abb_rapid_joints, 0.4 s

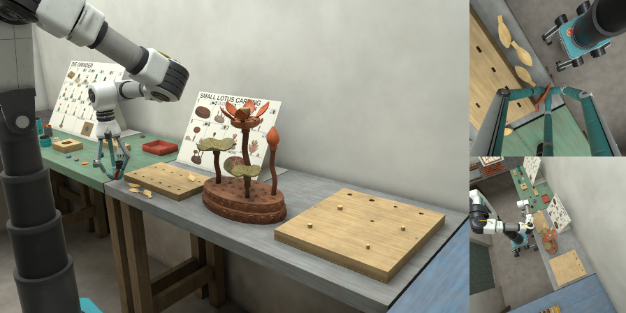R joints 55 9 -95 93 -126 84 144, 315 112 35, 2 -3 -100, -56 83 -3, 3, tips 0 -14 198, 7 3 197, -2 2 198. Torso joints 487. Base. Camera -303 -1208 543, 63 71 -31, 74 -68 -4
MoveAbsJ [55.2,8.9,-95.2,92.6,-126.5,83.7,144.0], vmax, fine, tool0;
g_MoveTo 3.4;
Set_thumb [0.0,-14.1,198.0];
Set_index [6.8,3.2,197.5];
Set_middle [-1.6,1.9,198.2];
Set_torso [487.4];
Set_base [0.0,0.0,0.0];

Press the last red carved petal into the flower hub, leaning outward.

MoveAbsJ [55.7,9.0,-94.9,93.5,-126.0,84.5,144.3], vmax, fine, tool0;
g_MoveTo 1.1;
Set_thumb [0.0,-6.2,195.3];
Set_index [-2.9,-1.3,192.9];
Set_middle [9.4,-5.6,192.6];
